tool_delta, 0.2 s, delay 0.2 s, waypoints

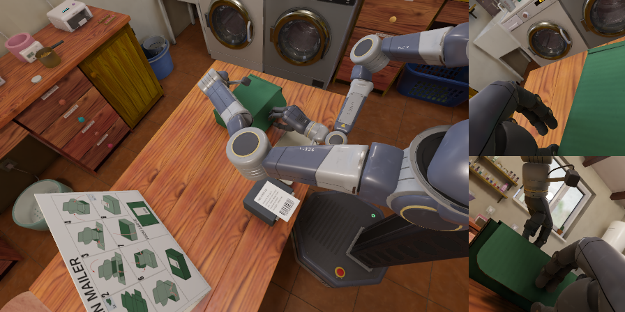R 81 684 533, -61 62 50, -48 -79 39, 17, tips 15 29 124, 23 60 124, 6 62 124, -10 40 66, -21 39 59. L -101 651 663, 0 98 17, 3 17 -98, 16, tips 13 -33 124, 23 -63 125, 7 -64 125, -10 -40 66, -22 -39 60. Base. Camera 1550, -9 87 49, 99 10 0

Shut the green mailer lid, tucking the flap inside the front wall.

R498512505502500500506t500501500i501508502m500503501r500500499l500500500 L501500501500500500503t504504500i500500500r500500499l500500500 B500500500
